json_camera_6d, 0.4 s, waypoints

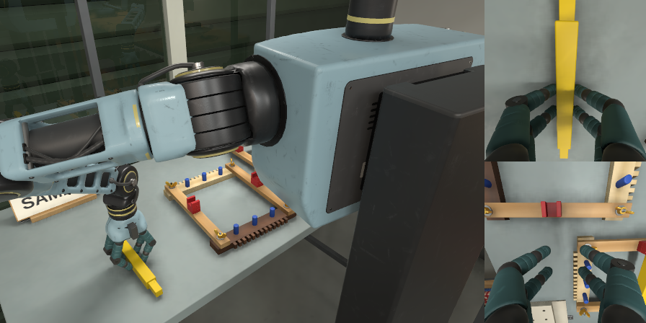R 94 -29 1105, -1 86 50, -59 -41 69, 41, tips 18 -28 131, 19 29 131, -19 28 131, -19 -28 131. L -259 226 844, 0 86 51, 76 -33 56, 18, tips 18 17 130, 19 -17 130, -19 -18 130, -19 17 130. Base. Camera 641, 1 -86 -50
{"right": {"position": [0.094, -0.029, 1.105], "rotation": [-0.806, 0.290, -0.516, -0.592, -0.413, 0.692], "gripper": 0.041, "thumb": [0.018, -0.028, 0.131], "index": [0.019, 0.029, 0.131], "middle": [-0.019, 0.028, 0.131], "ring": [-0.019, -0.028, 0.131]}, "left": {"position": [-0.259, 0.226, 0.844], "rotation": [-0.652, -0.385, 0.654, 0.759, -0.328, 0.563], "gripper": 0.018, "thumb": [0.018, 0.017, 0.130], "index": [0.019, -0.017, 0.130], "middle": [-0.019, -0.018, 0.130], "ring": [-0.019, 0.017, 0.130]}, "base": [0.000, 0.000, 0.000]}

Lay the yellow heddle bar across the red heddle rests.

{"right": {"position": [0.103, -0.031, 1.111], "rotation": [-0.806, 0.290, -0.516, -0.592, -0.413, 0.692], "gripper": 0.041, "thumb": [0.018, -0.028, 0.131], "index": [0.019, 0.029, 0.131], "middle": [-0.019, 0.027, 0.131], "ring": [-0.019, -0.028, 0.131]}, "left": {"position": [-0.259, 0.214, 0.836], "rotation": [-0.652, -0.385, 0.654, 0.759, -0.328, 0.563], "gripper": 0.002, "thumb": [0.018, -0.010, 0.115], "index": [0.019, 0.023, 0.103], "middle": [-0.019, 0.023, 0.103], "ring": [-0.019, -0.023, 0.103]}, "base": [0.000, 0.000, 0.000]}
